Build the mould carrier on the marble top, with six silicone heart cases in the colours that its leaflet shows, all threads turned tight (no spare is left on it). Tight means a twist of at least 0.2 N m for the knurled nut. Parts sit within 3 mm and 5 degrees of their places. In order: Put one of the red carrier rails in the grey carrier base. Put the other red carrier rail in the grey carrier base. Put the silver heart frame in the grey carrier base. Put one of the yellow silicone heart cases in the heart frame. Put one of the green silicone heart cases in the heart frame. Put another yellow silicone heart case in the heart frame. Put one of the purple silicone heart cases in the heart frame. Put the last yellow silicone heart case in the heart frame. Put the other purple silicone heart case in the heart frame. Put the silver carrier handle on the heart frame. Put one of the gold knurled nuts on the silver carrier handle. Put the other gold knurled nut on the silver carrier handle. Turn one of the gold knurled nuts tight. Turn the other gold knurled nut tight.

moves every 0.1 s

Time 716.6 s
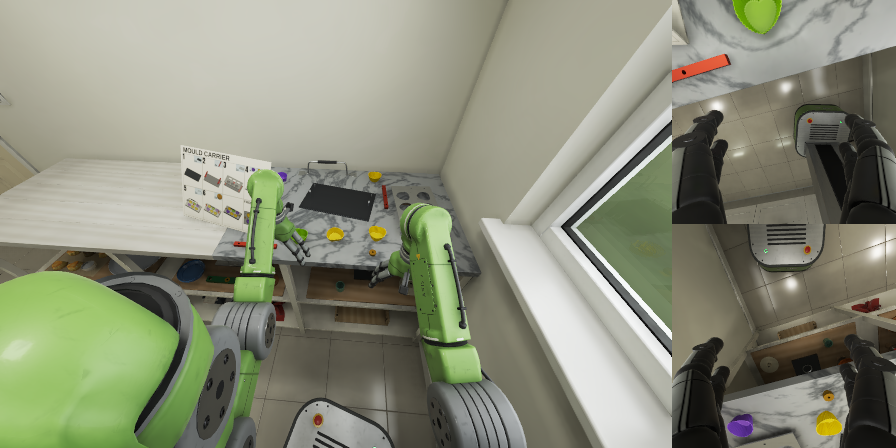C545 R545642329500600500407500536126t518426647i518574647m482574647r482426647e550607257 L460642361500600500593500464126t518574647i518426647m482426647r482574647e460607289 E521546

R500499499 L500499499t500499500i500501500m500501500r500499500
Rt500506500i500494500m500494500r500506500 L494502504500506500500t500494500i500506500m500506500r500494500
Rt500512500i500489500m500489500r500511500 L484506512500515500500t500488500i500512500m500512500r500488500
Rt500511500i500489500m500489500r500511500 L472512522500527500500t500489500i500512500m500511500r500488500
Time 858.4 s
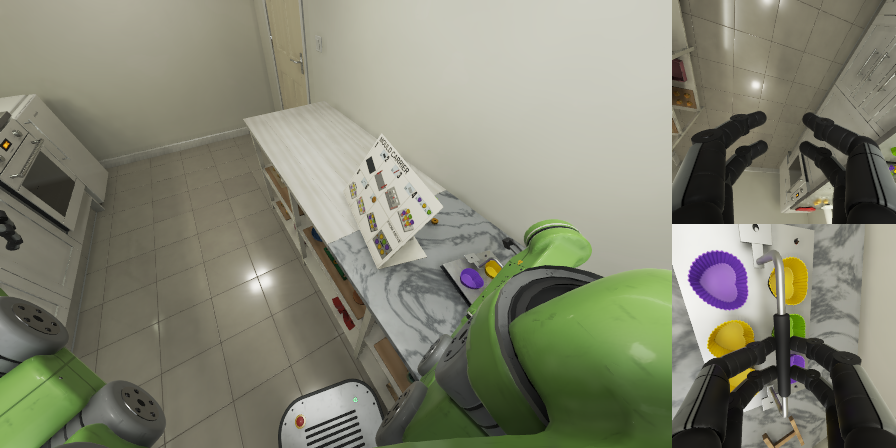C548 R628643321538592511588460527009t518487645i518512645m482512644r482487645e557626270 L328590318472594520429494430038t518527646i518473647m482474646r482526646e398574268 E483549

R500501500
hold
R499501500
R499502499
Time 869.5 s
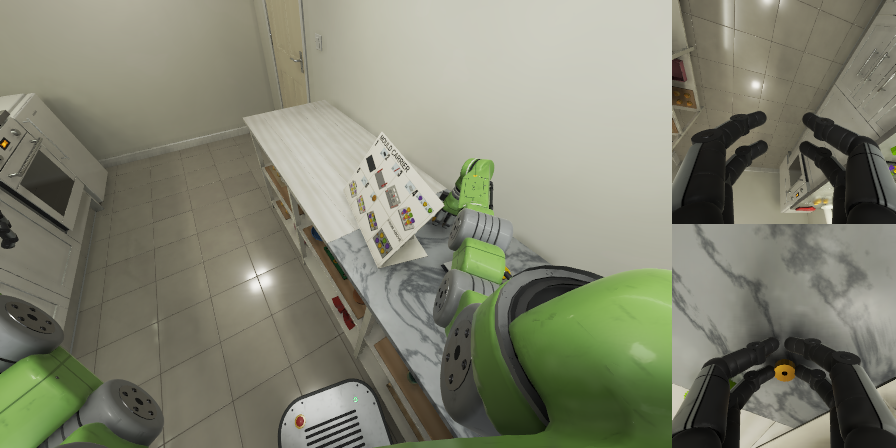C549 R606665400494599509450505414005t518488644i518509643m482519646r482482646e577593325 L329588318472594520429494430038t518527646i518473647m482474646r482526646e398572267 E483549

hold
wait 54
R501486496e500503497
R503472493e500502494
R504460492501500500500
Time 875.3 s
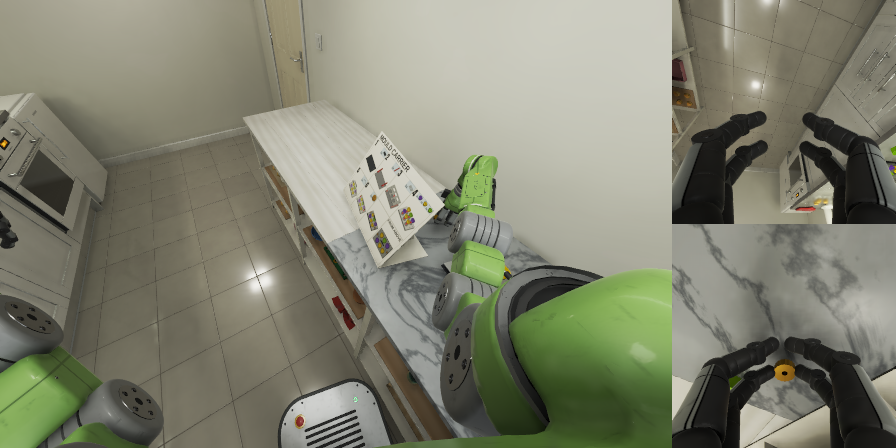C549 R606660399494599510450505414005t518488644i518508643m482519646r482482646e577594323 L329588318472594520429494430038t518527646i518473647m482474646r482526646e398572267 E483549

R503454492501499499500
R501448495502498498500
R498442498503497497500e496484499
R495438502504496495500
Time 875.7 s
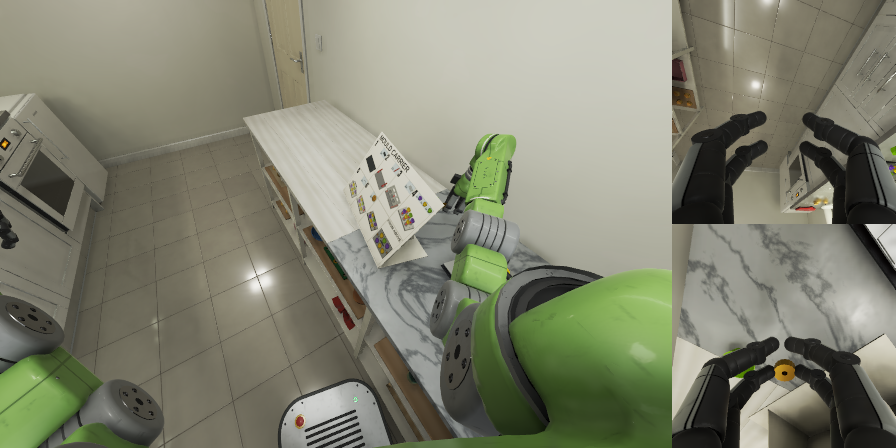C549 R607641398496599513452510413005t518488644i518508643m482519646r482482646e576589321 L328588318472594520429494430038t518527646i518473647m482474646r482526646e398573267 E483549

R493434504504495494500
R492432505505494494500
R490432505505494494500
R484435505505494494500
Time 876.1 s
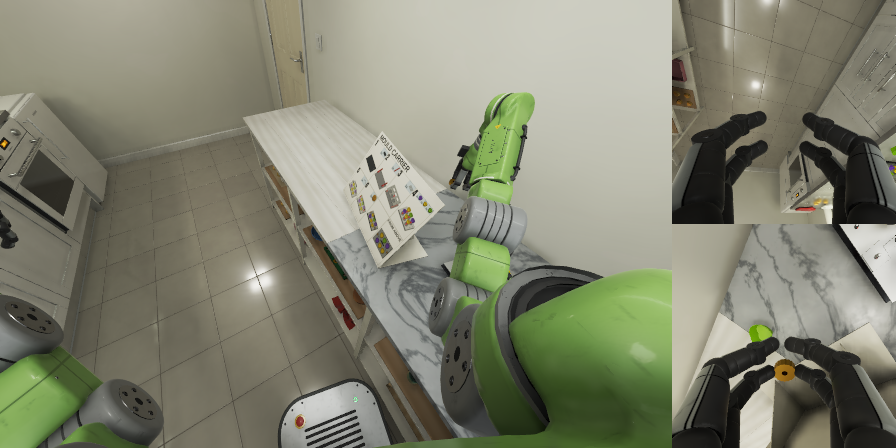C549 R604614400504598520460520410005t518488644i518508643m482519646r482482646e573579321 L329588318472594520429494430038t518527646i518473647m482474646r482526646e398572267 E483549

R476438506505495494500
R462450507505495496500
R449464507505495498500
R440479507504495501500
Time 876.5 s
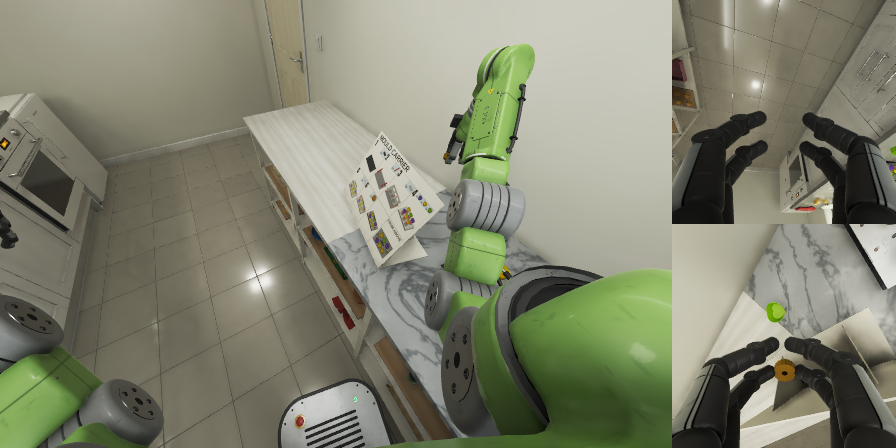C549 R593595404508596527467528410005t518488644i518508643m482519646r482482646e565570322 L328588318472594520429494430038t518527646i518473647m482474646r482526646e398572267 E483549

R437487506503496502500
R436492505503496503500
R440493505503496502500
R451495504502497502500
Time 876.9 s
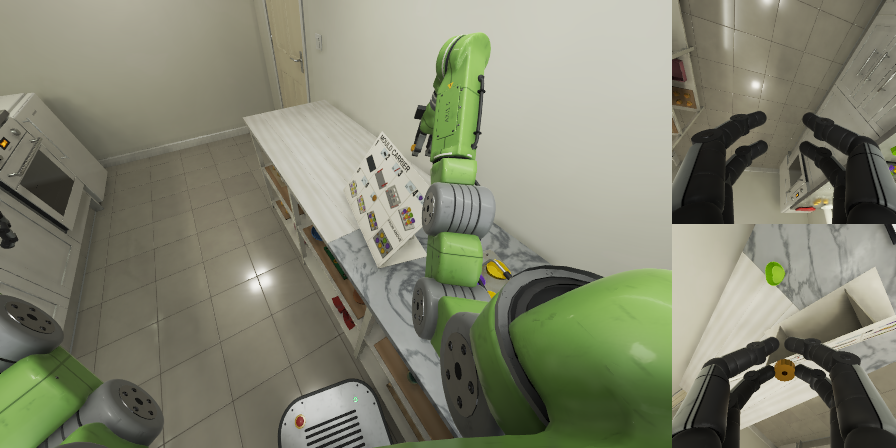C549 R567589407504595532472532409005t518488644i518508643m482519646r482482646e553571322 L329588318472594520429494430038t518527646i518473647m482474646r482526646e398572267 E483549

R465495503502498502500
R482497501
hold
hold
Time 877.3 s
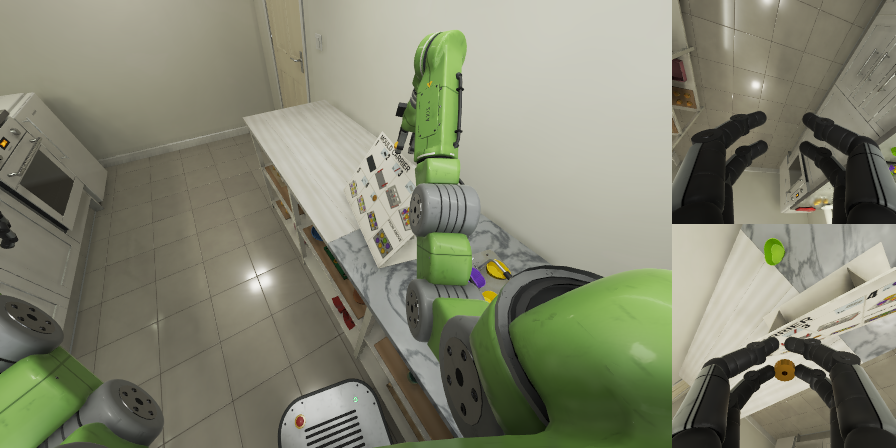C549 R554588408502594534474534409005t518488644i518508643m482519646r482482646e549571322 L329588318472594520429494430038t518527646i518473647m482474646r482526646e398572267 E483549

hold
R501499498
hold
hold
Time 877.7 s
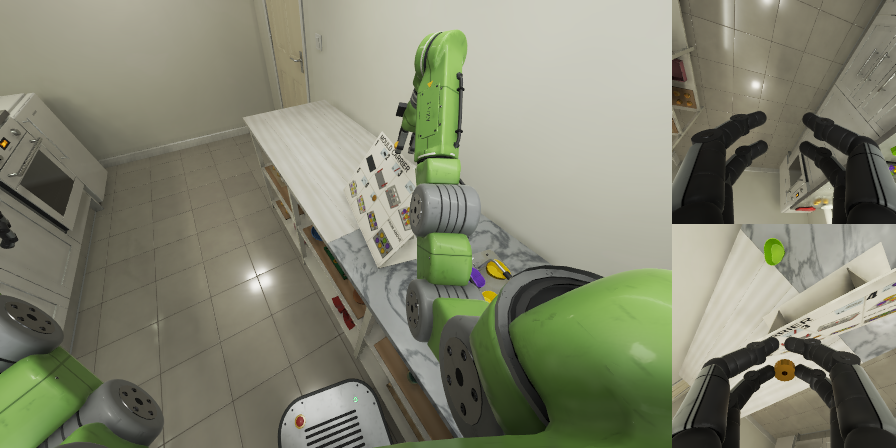C549 R554588408502594534474534409005t518488644i518508643m482519646r482482646e549571322 L329588318472594520429494430038t518527646i518473647m482474646r482526646e398572267 E483549

B500501496
B500502484
B501504467
B501505452
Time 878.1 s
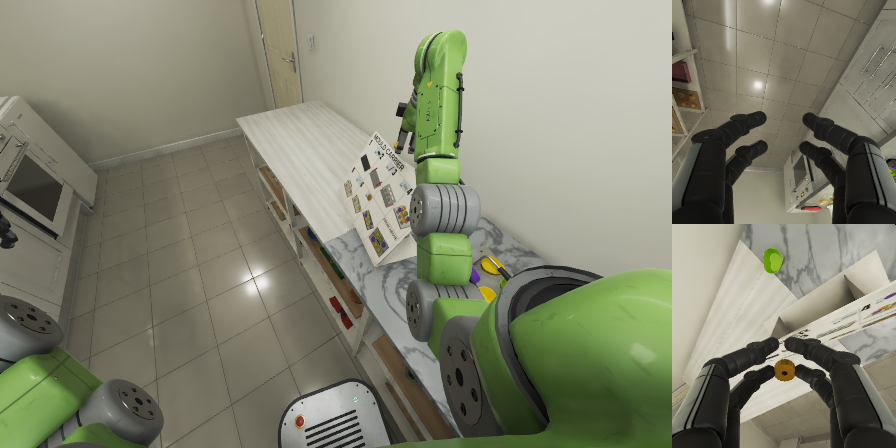C548 R554588408502594534474534409005t518488644i518508643m482519646r482482646e550571322 L329588318472594520429494430038t518527646i518473647m482474646r482526646e399572267 E483549

B502507440
B502508431
B502509426
B502508425
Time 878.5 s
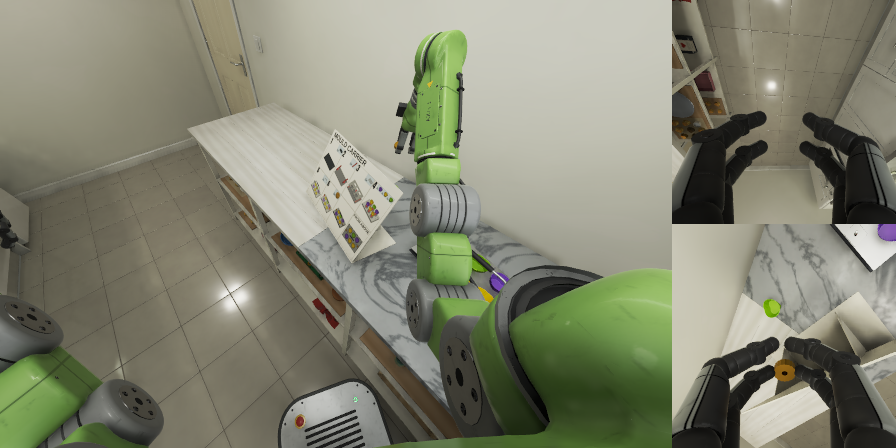C549 R554588408502594534474533409005t518488644i518508643m482519646r482482646e549571322 L329588318472594520429494430038t518527646i518473647m482474646r482526646e398572267 E483549

B502508428
B502507437
B501506448
B501504462
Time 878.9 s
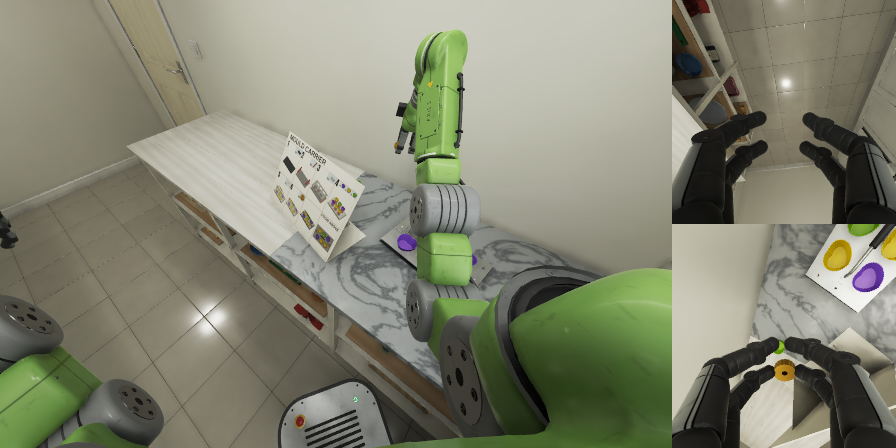C549 R554588408502594534474533409005t518488644i518508643m482519646r482482646e549571322 L329588318472594520429494430038t518527646i518473647m482474646r482526646e398572267 E483549

B500503478
B500501489
B501501485
B502502470
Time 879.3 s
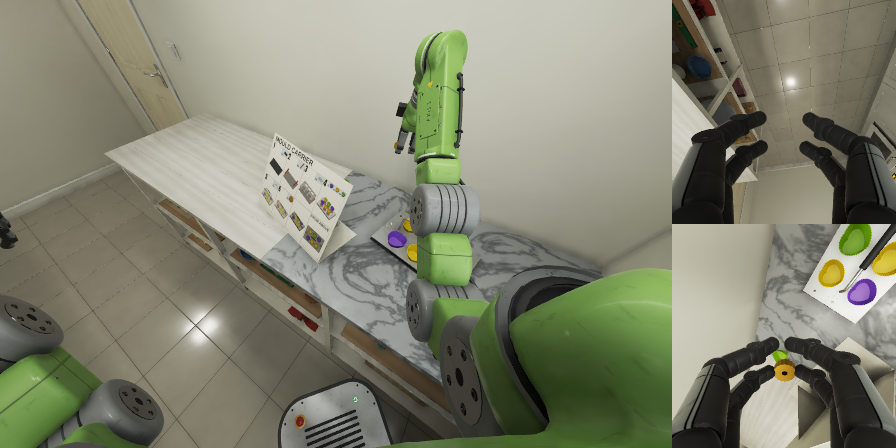C548 R554588408502594534474534409005t518488644i518508643m482519646r482482646e550572322 L329588317472594520429494430038t518527646i518473647m482474646r482526646e398572267 E483549

R502500500 B502503453
B503503441
B503504432
B503504426
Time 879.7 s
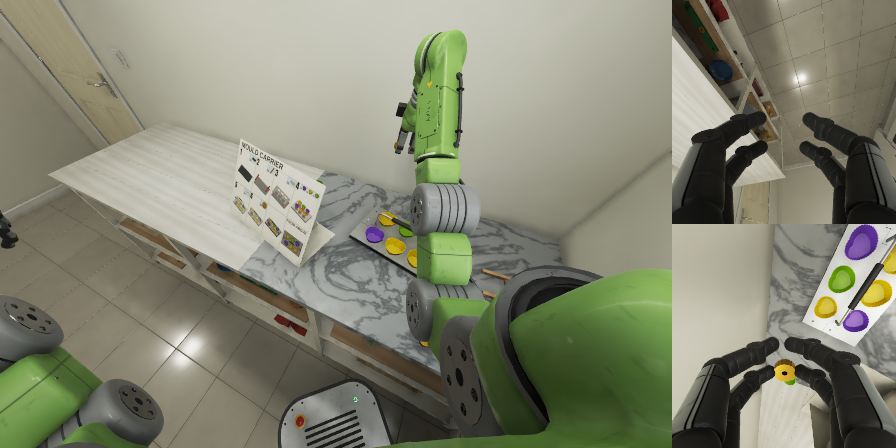C549 R554588408502594534474533409005t518488644i518508643m482519646r482482646e549571322 L329588318472594520429494430038t518527646i518473647m482474646r482526646e398572267 E483549

B503504425
B504504430
B503504439
B502503450
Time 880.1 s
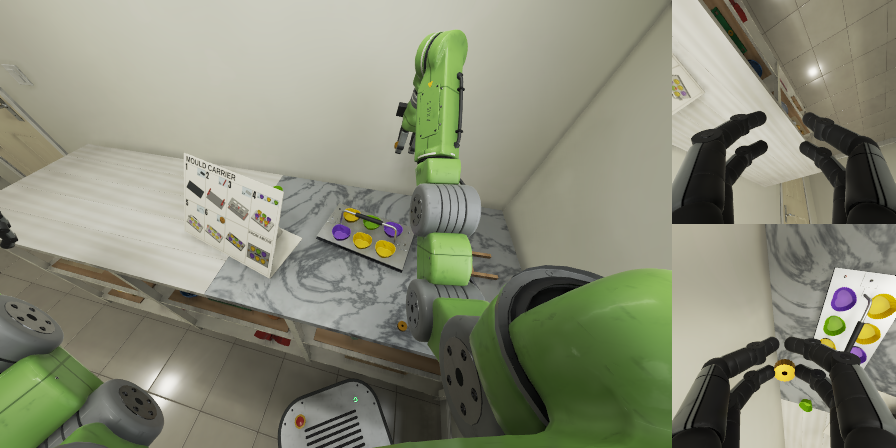C549 R554588408502594534474533409005t518488644i518508643m482519646r482482646e549571322 L329588317472594520429494430038t518527646i518473647m482474646r482526646e398572267 E483549

B501502464
B501501481
B501500490
B502500483
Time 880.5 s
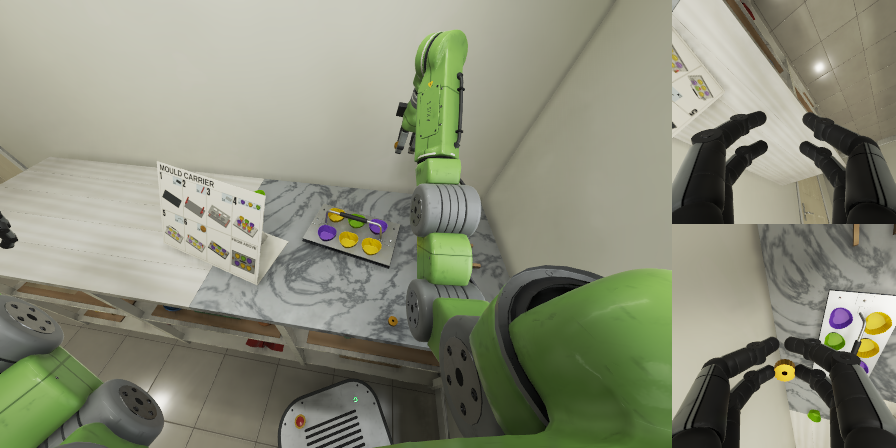C549 R554588408502594534474533409005t518488644i518508643m482519646r482482646e549571322 L329588317472594520429494430038t518527646i518473647m482474646r482526646e398572267 E483549

B504501466
B506503450
B507503438
B508503430
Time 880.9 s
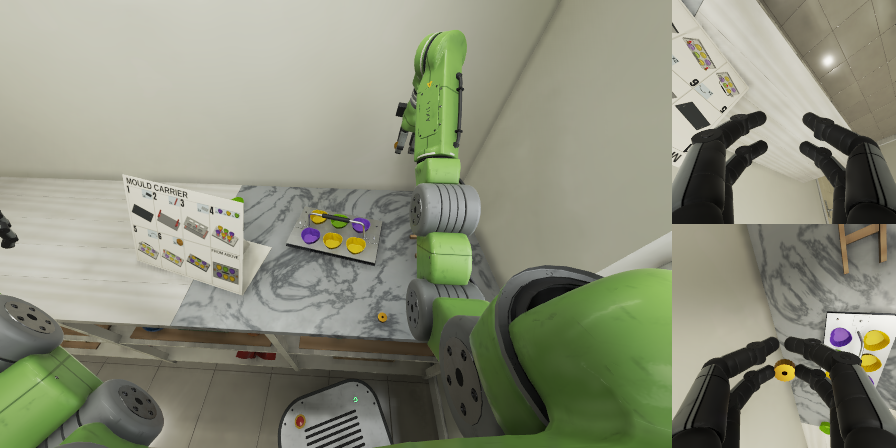C548 R554588409502594534474533409005t518488644i518508643m482519646r482482646e549571323 L329588318472594520429494430038t518527646i518473647m482474646r482526646e398572268 E483549

B508503426
B508503426
B508503431
B507503441
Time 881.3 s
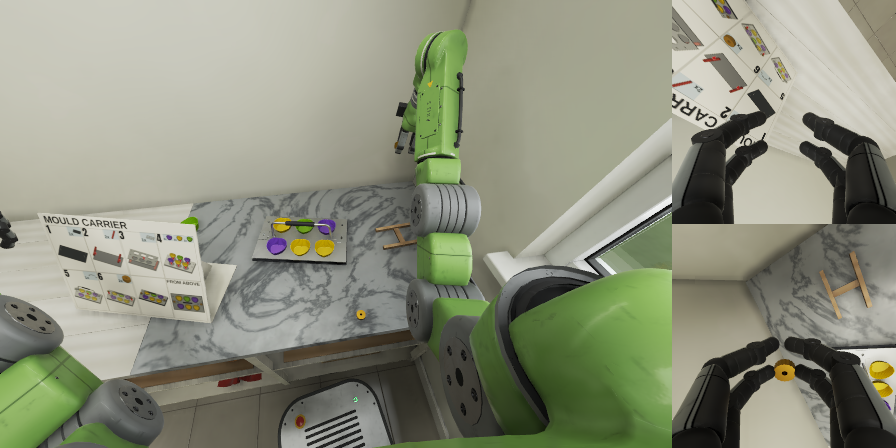C549 R554588408502594534474533409005t518488644i518508643m482519646r482482646e549571322 L329588317472594520429494430038t518527646i518473647m482474646r482526646e398572267 E483549

B505502453
B503501468
B502501485
hold
